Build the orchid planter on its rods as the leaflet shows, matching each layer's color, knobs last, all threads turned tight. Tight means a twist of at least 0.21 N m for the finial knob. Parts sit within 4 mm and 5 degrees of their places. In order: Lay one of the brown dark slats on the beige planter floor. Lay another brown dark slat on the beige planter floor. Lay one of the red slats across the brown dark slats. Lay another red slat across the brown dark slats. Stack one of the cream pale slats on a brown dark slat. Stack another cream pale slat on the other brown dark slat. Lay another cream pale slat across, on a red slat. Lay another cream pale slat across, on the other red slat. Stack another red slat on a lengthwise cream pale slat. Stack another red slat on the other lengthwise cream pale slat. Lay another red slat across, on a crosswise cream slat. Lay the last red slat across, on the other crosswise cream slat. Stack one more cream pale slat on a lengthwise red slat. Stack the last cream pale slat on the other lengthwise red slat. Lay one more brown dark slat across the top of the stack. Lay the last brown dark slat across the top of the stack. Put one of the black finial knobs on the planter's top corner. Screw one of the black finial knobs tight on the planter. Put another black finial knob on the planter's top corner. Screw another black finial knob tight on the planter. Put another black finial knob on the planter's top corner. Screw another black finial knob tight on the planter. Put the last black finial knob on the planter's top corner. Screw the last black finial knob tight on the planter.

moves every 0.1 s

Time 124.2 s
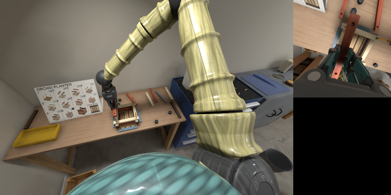C546 R444640372500600500597500526021e534504369 E473546

R504502500500501500500
R508505501500502500500
R510507501500502500500
R510507501
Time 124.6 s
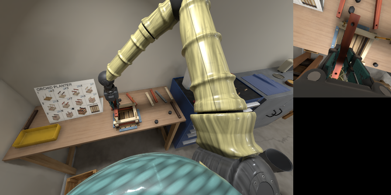C546 R447642373500600500597500524021e536504369 E473546

R506504501500501500500
R501501500
hold
hold
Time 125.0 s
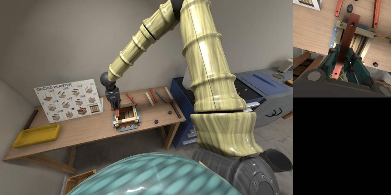C546 R448643373500600500597500523021e537504370 E473546

hold
hold
hold
hold
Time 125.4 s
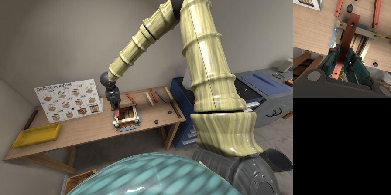C546 R448643373500600500597500523021e537504370 E473546

R495500499
R489500498
R486500497
R487501497
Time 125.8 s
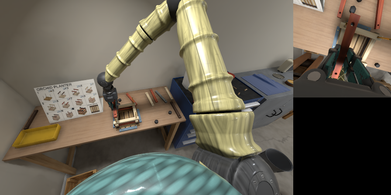C546 R445643372500600500597500523021e533505370 E473546

R490501498
R494502499
R498503500
R499505500
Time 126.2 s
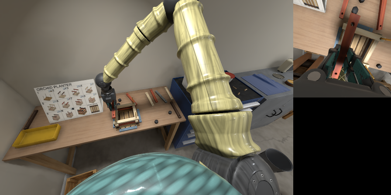C546 R442645372500600500597500523021e531506370 E473546

R500506499e494501499
R500506499
hold
hold
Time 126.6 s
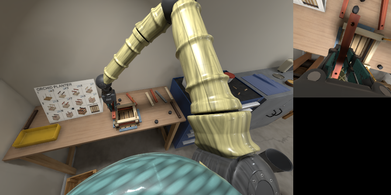C546 R442647372500600500597500523021e529507370 E473546

hold
hold
R500505500
R500511500
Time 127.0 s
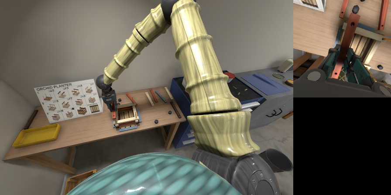C546 R442647372500600500597500523021e529507370 E473546

R500521499
R500528499
R499528500
R499523500e486512503
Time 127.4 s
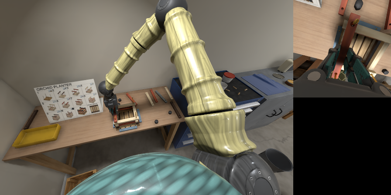C546 R442658372500600500597500523021e524513373 E473546

R500516500
R501510499
R500504499
R500501500500500500510
